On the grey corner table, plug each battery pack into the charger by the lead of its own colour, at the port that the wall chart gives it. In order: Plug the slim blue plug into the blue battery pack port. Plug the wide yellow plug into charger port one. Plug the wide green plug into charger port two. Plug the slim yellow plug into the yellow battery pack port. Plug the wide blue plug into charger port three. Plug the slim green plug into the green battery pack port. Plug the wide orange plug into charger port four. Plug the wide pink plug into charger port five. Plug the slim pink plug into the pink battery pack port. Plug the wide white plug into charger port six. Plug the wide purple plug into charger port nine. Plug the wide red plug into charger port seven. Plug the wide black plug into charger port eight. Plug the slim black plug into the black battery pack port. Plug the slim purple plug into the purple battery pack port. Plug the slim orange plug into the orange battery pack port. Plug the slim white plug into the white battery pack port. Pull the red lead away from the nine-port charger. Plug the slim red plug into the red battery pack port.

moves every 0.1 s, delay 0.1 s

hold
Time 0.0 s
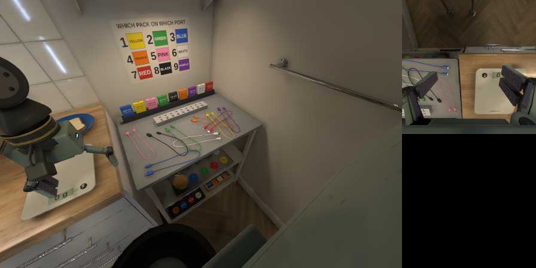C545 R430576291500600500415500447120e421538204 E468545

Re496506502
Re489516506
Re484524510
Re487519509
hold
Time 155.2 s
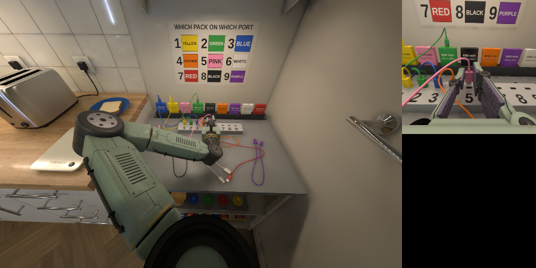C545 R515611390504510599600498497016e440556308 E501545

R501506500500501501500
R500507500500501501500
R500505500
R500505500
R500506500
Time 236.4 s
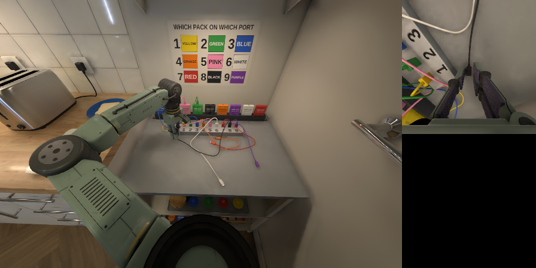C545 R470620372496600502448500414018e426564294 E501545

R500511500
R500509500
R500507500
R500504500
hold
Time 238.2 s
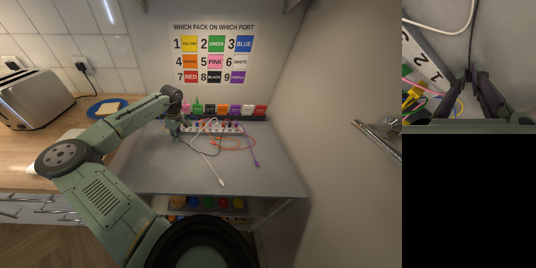C545 R471625372496600502448500415012e426567294 E501545

R500475500e502486500
R500465499501503500500e502480498
R502456500505515501500e499479492
R505454500509528502500e497483489
R509459500512538504500e495489487
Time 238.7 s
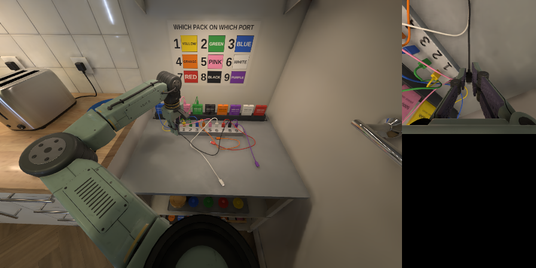C545 R471609372496600508437503423012e426560292 E501545

R512467500513543506500e493494485
R515473501514546509500e493498486
R517476502515545512500e494498487
R519479502515544515500e495499489
R520481503515543517500e496499491
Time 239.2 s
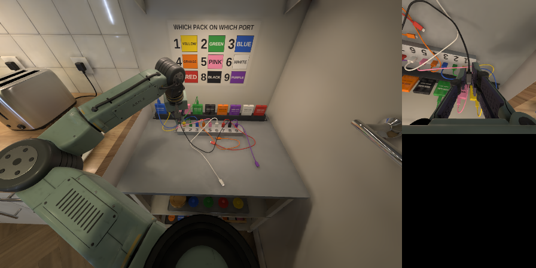C545 R478593373497594535401501489012e423557285 E501545

R522484504515543520500e497500494
R523487505516542522500e497500494
R524490506516539524500e499497496
R524492508516538527500e500495498
R524495510516536529500e502494501
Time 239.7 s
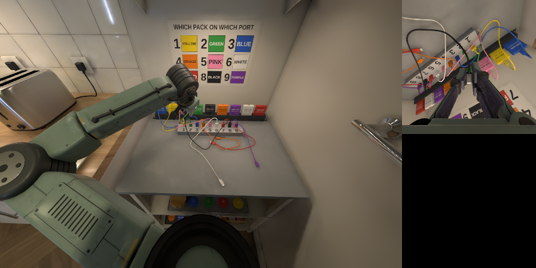C545 R491586376498578563431454555012e422555282 E501545

R524497511516535531500e503491501
R524498513516533533500e505489504
R524498515517531535500e507486506
R523499518517529537500e510483509
R521499519517526538500e510494515
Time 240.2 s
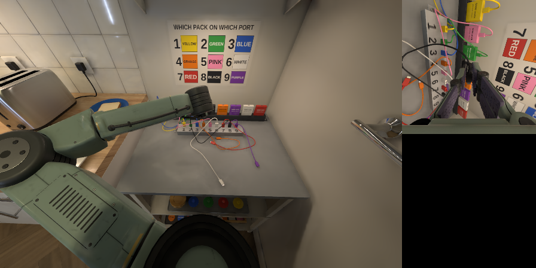C545 R503584383500555583507417555012e426548285 E501545

R519499522516523539500e511500520
R519500525517521541500e510506523
R517502528517519542500e515504525
R515505530517516542500e516502525
R512508533518513542500e517508527
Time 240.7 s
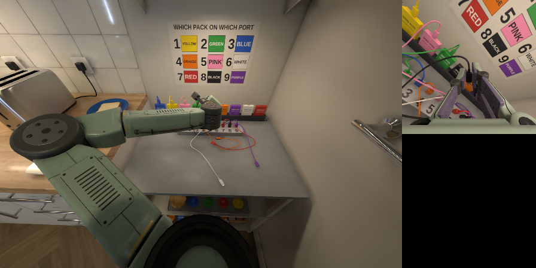C545 R512585396502529596578439517012e433549297 E501545

R509510535517510541500e519507527
R506513535516507539500e522502526
R504512533514505535500
R502512524509503524500
R500510514505501513500
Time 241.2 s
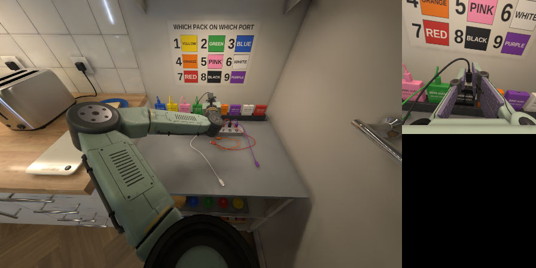C545 R516591412504505600600495497012e443550309 E501545

R499508505502500505500
R499505502
hold
R499501500
hold
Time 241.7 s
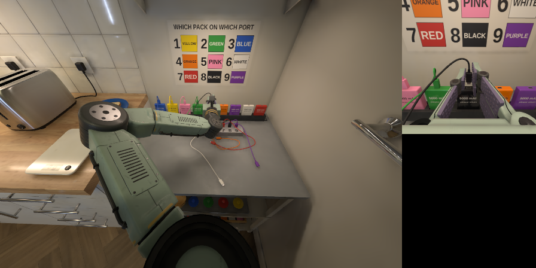C545 R516593413504504600600500496012e444552310 E501545

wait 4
R500502501
R500504501
R500505501
R500504500
hold
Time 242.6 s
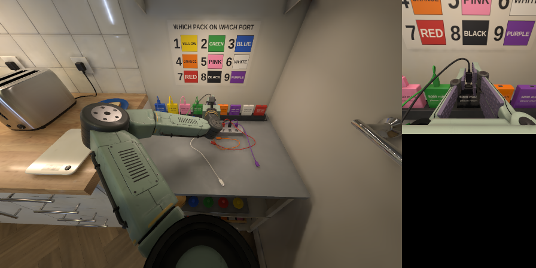C545 R516595414503504600600500497012e444553311 E501545

R500501500
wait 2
R500501500
R500502499
R500503499
R500503500
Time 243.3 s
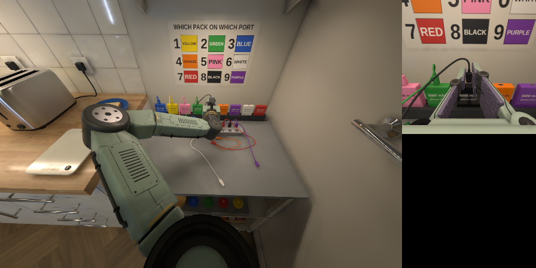C545 R516596414503504600600500497012e444554311 E501545

R500504500
R500505500
hold
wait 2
R500501500
R500499500
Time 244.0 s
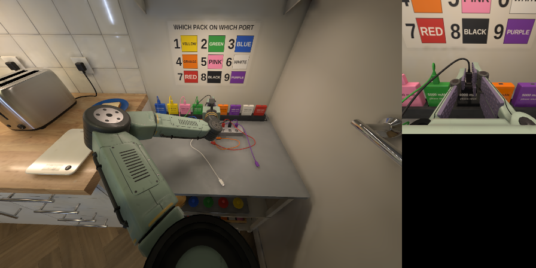C545 R516596414503503600600500497012e444555312 E501545

hold
hold
hold
R500502500
R500504500
R500506500
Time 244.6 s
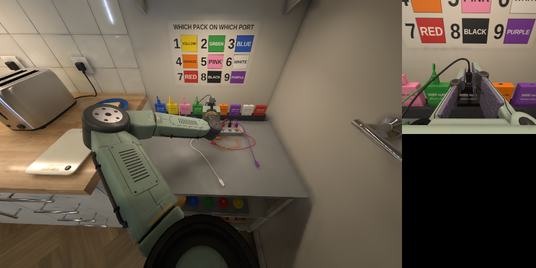C545 R516596414503504600600500497012e444554311 E501545

hold
hold
hold
R500507500
R500509500
R500511500
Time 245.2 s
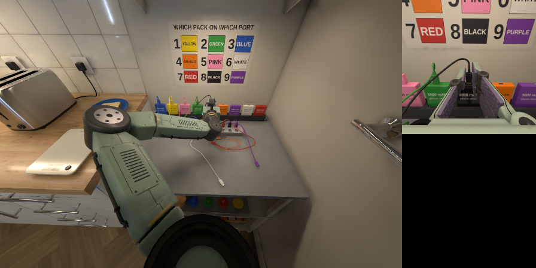C545 R516596414503502600600500497012e444556312 E501545

R500512500
R500513500
R500512500
hold
hold
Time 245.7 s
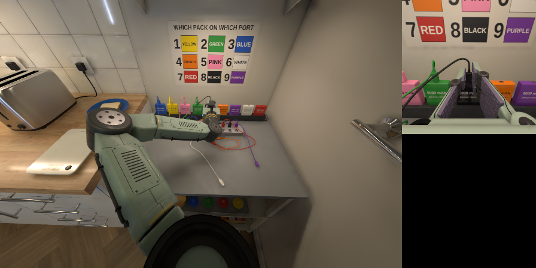C545 R516598414503501600600500497012e444557313 E501545

R500511500
R500510500
R500506500
R500502500
R500500500
R500499500
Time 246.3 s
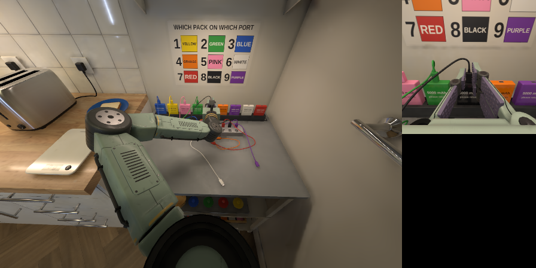C545 R516597414503503600600500497012e443556312 E501545

hold
hold
hold
R500500500
R500501500501500500510
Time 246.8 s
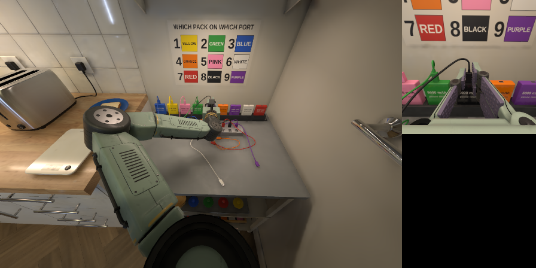C545 R516597413503504600600500497012e443555311 E501545

R500501500500500500505
hold
hold
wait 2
R500499495
R499498488
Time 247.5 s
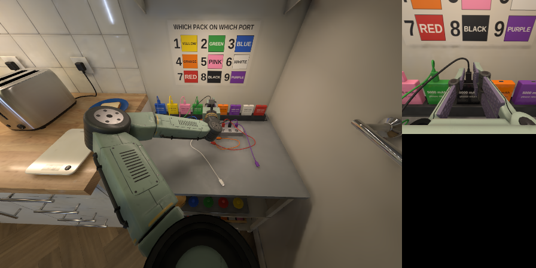C545 R516598413503504600600500497017e443556311 E501545

R499498477e495493493
R501498466500500500503e493491490
R504494455500500500503e492489488
R507490447498500500500e488495485
R513486446492499500500e486497485
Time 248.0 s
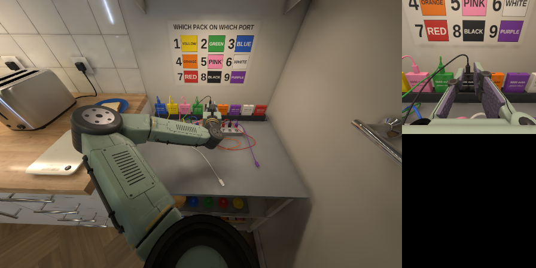C545 R516596400504504600600500496020e440552307 E501545

R518486447485499499500e488499487
R524486450479500499500e498492493
R528488451475500499500e504495502
R532492453473500500500e514494513
R534498454472499499500e524490520
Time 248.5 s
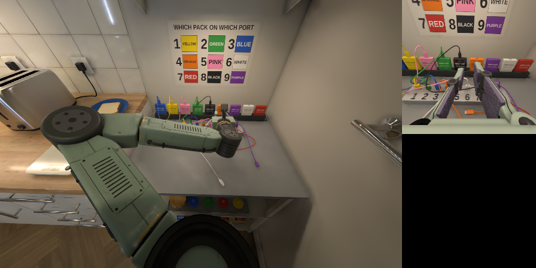C545 R526589373503531595600498497020e437549302 E501545

R537500454471499499500
R539502454471499499500
R540504457471499500500
R541509459470499500500
R540517463469498500500
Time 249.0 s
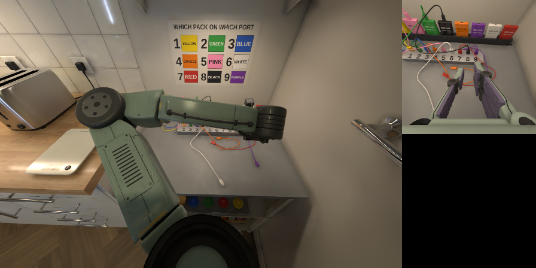C545 R546590348502576565600496501020e457544317 E501545

R538526466468498500500
R535534470467498500500e535514523
R531537475467498500500e529520520
R521533483471498500500e520525516
R512526490477499500500e511528512
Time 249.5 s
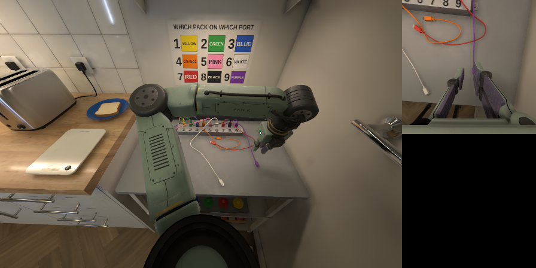C545 R563605333500599515600499506020e474553329 E501545

R505519495485499499500e504520506
R502514497491500499500e501514503
R501508499e501509502
R500503500499500500500e500504501
hold
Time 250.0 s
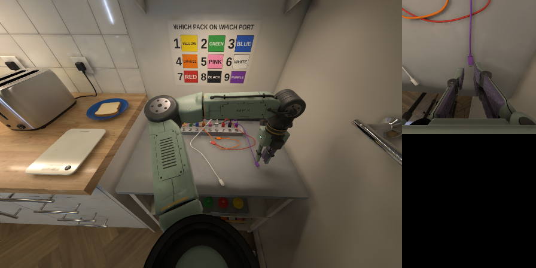C545 R565613331500600495600500507020e475560331 E501545

R500500500
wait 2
R500508505500499500500
R500515510500497500500
R500519513500496500500
R500518513500497500500
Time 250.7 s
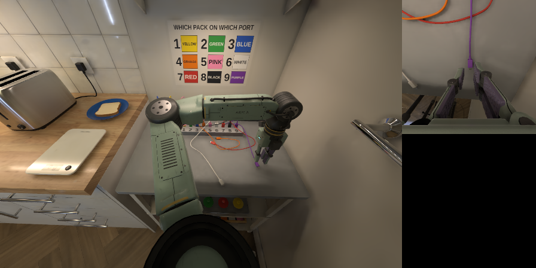C545 R565616333500600495600500510020e475562331 E501545

R500516508
R500514503e498503500
R500511500e499502500
R500509500
R500506500
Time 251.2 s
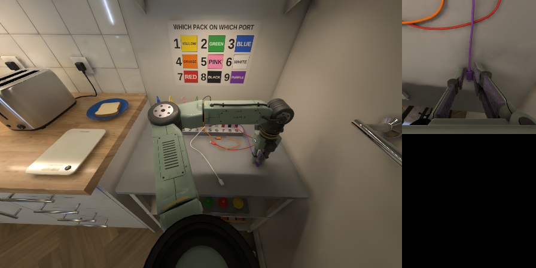C545 R565624336500600495599500512020e475565332 E501545

R500504500
R500502500
hold
hold
R500501500500500500480
hold
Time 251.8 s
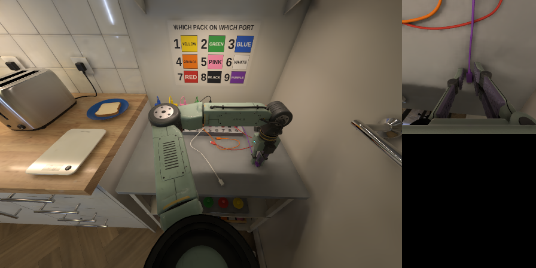C545 R565625336500600496599500512020e475566332 E501545

hold
hold
hold
hold
hold
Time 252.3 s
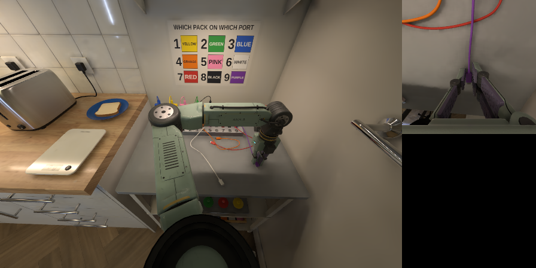C545 R565625336501600496599500511012e475566332 E501545

hold
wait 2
R500496500
R500488500
R500475500
R500464501502500500500e501479497
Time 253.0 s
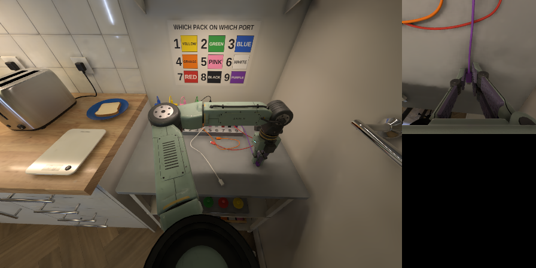C545 R565622336501600496599500512012e475564331 E501545

R499453505508500500500e500469494
R497447511515501500500e498464491
R495448521522502500500e494461487
R493454531527503500500e491464485
R490461542530503500500e488470484
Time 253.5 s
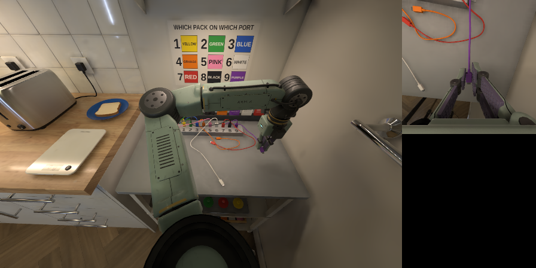C545 R564600341501599514599497510012e474550328 E501545

R489469547531503500500e487488490
R488478553531502500500e486503495
R488486556531502501500
R488494558531502501500
R489497559530502501500e487512499
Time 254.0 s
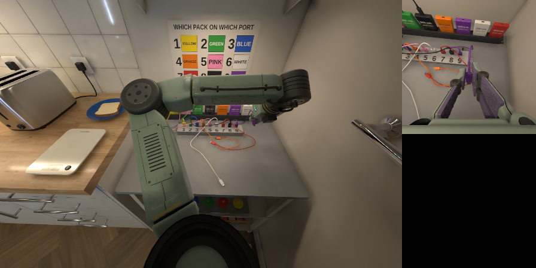C545 R558585368502575567600495503012e466544322 E501545

R490499558529502501500e489525504
R491500558529502502500
R492505557530501502500
R494509556530501502500
R497515548526501501500
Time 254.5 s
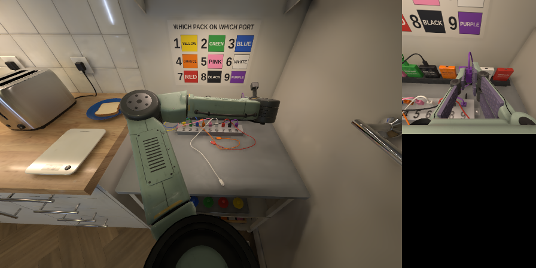C545 R554584395502537593600497499012e464553324 E501545

R498518540522501501500
R500518525516501501500
R501515512508501501500
R501510503
R500507501
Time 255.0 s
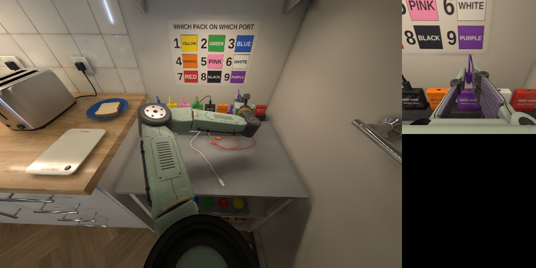C545 R553592412503504600600500497012e467565329 E501545

R500504500500500500500
hold
hold
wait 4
R499503500500500499500
R499505500500500498500
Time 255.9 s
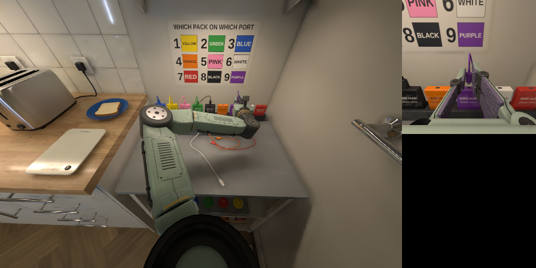C545 R553593412503504600600500497012e467565329 E501545

R499505500
R500503500
R500502500
hold
R500501500
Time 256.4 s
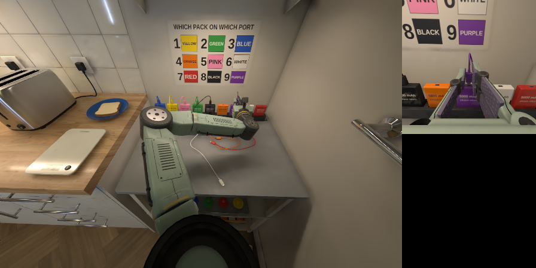C545 R553595412503504600600498497012e467567329 E501545

hold
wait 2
R500501500
R501502499
R501503499
R500503500
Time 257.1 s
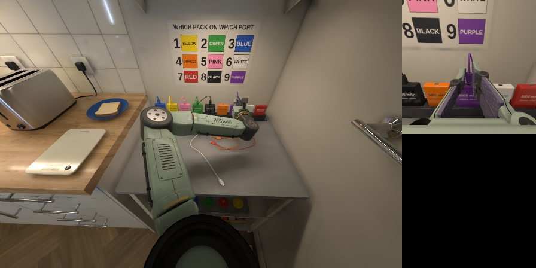C545 R553595412503504600600499497012e467567329 E501545

R500504500
R500505500
hold
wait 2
R500506500
R499509500
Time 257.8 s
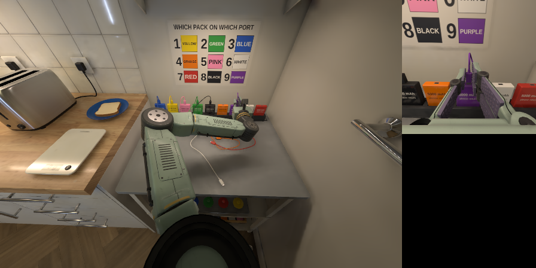C545 R553596412503503600600498497012e467568329 E501545

R499511500
R500512500
R500513500
R500511500
hold
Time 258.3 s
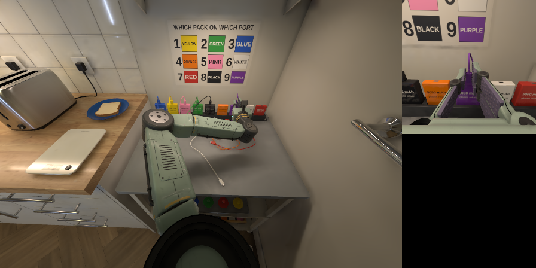C545 R553597413503502600600498497012e468570330 E501545

hold
hold
R500509500
R500506500
R500502500
R500500500
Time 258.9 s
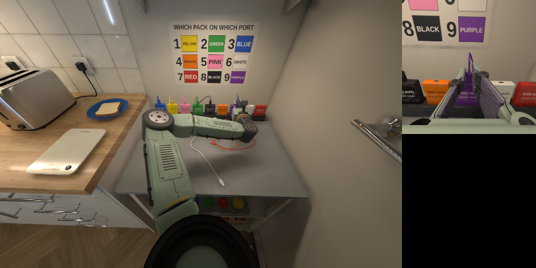C545 R553597412503503600600498497012e467569329 E501545

R500499500
hold
hold
R500499500
hold
hold
